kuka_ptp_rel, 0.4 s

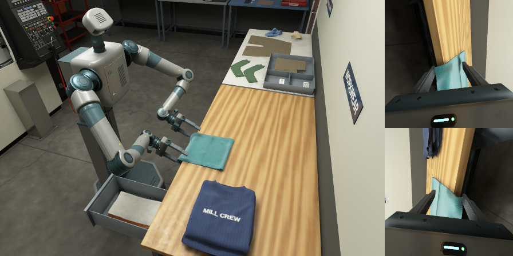R joints 52 30 -112 118 -25 -94 19, 557 -113 833, 91 0 -40, -40 0 -91, 86. L joints 54 32 -116 119 -24 -94 23, 557 131 832, 91 0 -41, 41 0 91, 86. Torso joints 788. Base. Camera 975 -1100 1941, -26 73 -63, 95 32 -2

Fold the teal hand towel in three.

R: PTP_REL {A1 0.23, A2 -0.11, A3 -0.86, A4 0.88, A5 -0.04, A6 -1.04, A7 0.30}
R: GRIP(65.7)
L: PTP_REL {A1 -0.49, A2 0.12, A3 -0.11, A4 0.97, A5 -0.58, A6 -0.96, A7 -0.31}
L: GRIP(65.8)
